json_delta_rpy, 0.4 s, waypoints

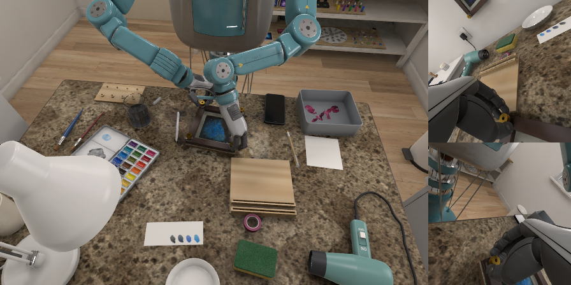R 432 -25 48, 0 0 -100, -50 86 0, 13, tips 15 32 124, 24 60 126, 6 60 126. L 600 94 49, 0 0 -100, -76 -65 0, 14, tips 16 -32 124, 24 -60 126, 6 -61 126. Base. Camera 1071 98 672, -60 -8 -80, -12 99 0

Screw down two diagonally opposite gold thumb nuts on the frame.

{"right": {"position": {"x": 0.4, "y": 0.2, "z": -0.2}, "rotation": {"roll": -0.2, "pitch": -0.2, "yaw": -15.6}, "grip": 0.00, "thumb": {"thumb_x": 0.5, "thumb_y": 9.2, "thumb_z": -2.6}, "index": {"index_x": -1.1, "index_y": -6.1, "index_z": -1.6}, "middle": {"middle_x": 0.1, "middle_y": -6.0, "middle_z": -2.0}}, "left": {"position": {"x": 0.1, "y": 0.3, "z": -0.6}, "rotation": {"roll": 0.0, "pitch": -0.1, "yaw": -15.8}, "grip": 0.00, "thumb": {"thumb_x": 0.0, "thumb_y": -6.8, "thumb_z": -1.7}, "index": {"index_x": -1.1, "index_y": 5.9, "index_z": -1.5}, "middle": {"middle_x": 0.1, "middle_y": 5.0, "middle_z": -1.6}}, "base": {"forward": 0.1, "left": -0.2, "turn_left": 0.0}}
